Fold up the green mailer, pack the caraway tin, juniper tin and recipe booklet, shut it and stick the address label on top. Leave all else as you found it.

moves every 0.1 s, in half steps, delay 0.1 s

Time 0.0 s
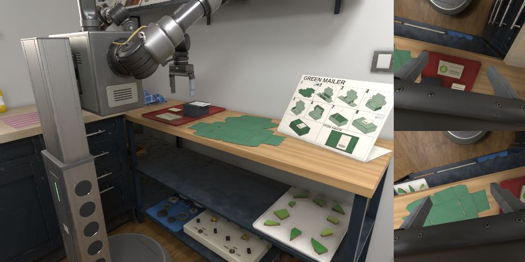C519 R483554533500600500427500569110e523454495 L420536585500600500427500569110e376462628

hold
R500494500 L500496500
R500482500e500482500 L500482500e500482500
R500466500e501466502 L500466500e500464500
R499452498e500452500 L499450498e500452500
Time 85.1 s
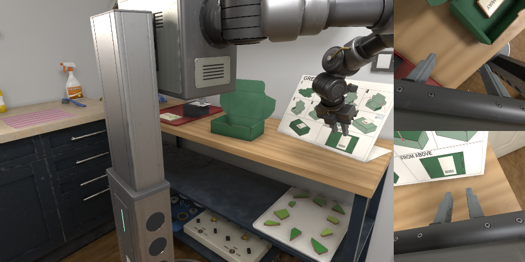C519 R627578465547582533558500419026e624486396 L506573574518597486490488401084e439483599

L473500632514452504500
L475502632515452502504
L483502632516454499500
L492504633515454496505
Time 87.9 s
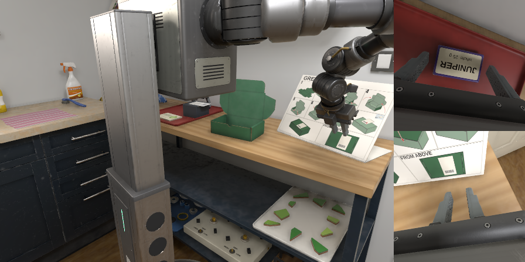C519 R627578465547582533558500419026e624486396 L508601670529587541582500443109e458508596

L500510500
hold
hold
L500500500500500500469
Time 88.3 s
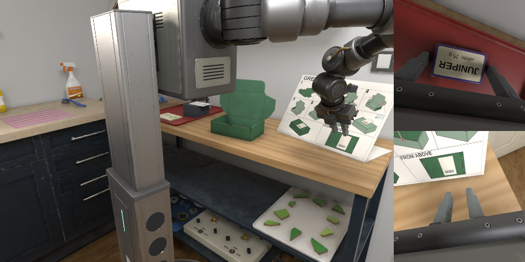C519 R627578465547582533558500419026e624486396 L508604670529587541582500443109e460511596

hold
hold
hold
hold
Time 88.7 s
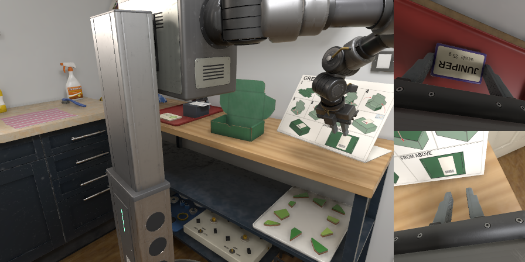C519 R627578465547582533558500419026e624486396 L508604670529587541582500443091e460511596

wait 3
L500472500
L500442500
L500404500
L498386494
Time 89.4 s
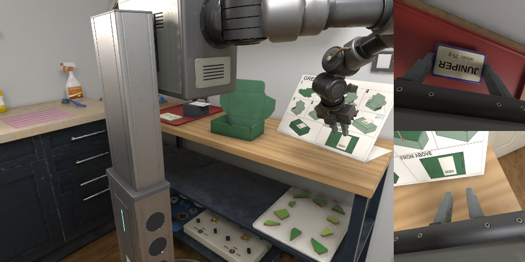C519 R628579465547582533558500419026e624486396 L508599670529587541582500443091e457507597

L496384470498502501500
L491402440495502504500
L486438406493502506500
L482472385491502507500e430466495
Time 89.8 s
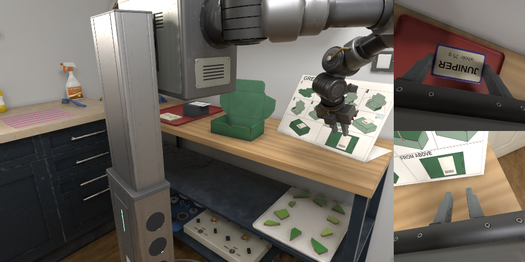C519 R628579465547582533558500419026e624486396 L507577665528587540582500442091e445492599

L478492371491504505500e435478491
L480498371489504505500
L479500369490504507500
L483498368490504507500
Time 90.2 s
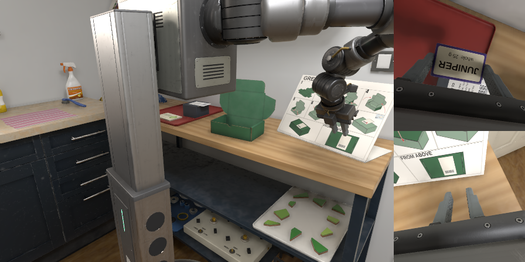C519 R627578465547582533558500419026e624486396 L503574641526590535581500441091e432487598

L487500366490504507500
L493502367490502507500
Re498500501 L504504368490502509500e531492508
L510506368490502509500e556490513
